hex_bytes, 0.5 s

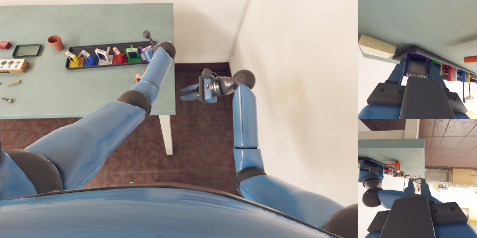R 23 610 418, -84 52 13, 0 24 -97, 20. L -151 695 723, -45 64 62, -81 0 -59, 59. Camera 733, 0 89 45, 100 0 0

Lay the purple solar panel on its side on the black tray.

800800800800800800CAA800800800800800800355
